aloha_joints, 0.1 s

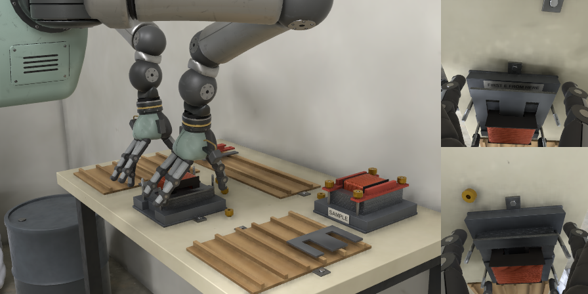R joints 88 33 -113 127 -62 -16 -1, 358 -86 56, 1 15 -99, -100 -1 -1, 126, tips 0 -74 144, 23 102 130, 0 72 147, -23 103 129. L joints 87 30 -112 126 -65 -16 2, 356 77 55, 0 -14 -99, 100 1 0, 126, tips 0 74 145, 23 -102 129, 0 -72 147, -23 -103 129. Torso joints 819. Base. Camera -221 -1081 470, 53 81 -27, 83 -55 -3
[1.520, 0.524, -1.946, 2.200, -1.127, -0.280, 0.043, 1.00, 0.000, 0.074, 0.145, 0.023, -0.102, 0.129, 0.000, -0.072, 0.147, -0.023, -0.103, 0.129, 1.540, 0.571, -1.973, 2.218, -1.085, -0.281, -0.015, 1.00, 0.000, -0.074, 0.144, 0.023, 0.102, 0.130, 0.000, 0.072, 0.147, -0.023, 0.103, 0.129, 0.819, 0.000, 0.000, 0.000]

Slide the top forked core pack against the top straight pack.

[1.522, 0.531, -1.947, 2.205, -1.128, -0.283, 0.041, 1.00, 0.000, 0.074, 0.145, 0.023, -0.102, 0.129, 0.000, -0.073, 0.147, -0.023, -0.103, 0.129, 1.542, 0.572, -1.973, 2.218, -1.090, -0.276, -0.012, 1.00, 0.000, -0.074, 0.144, 0.023, 0.103, 0.129, 0.000, 0.072, 0.147, -0.023, 0.103, 0.129, 0.819, 0.000, 0.000, 0.000]
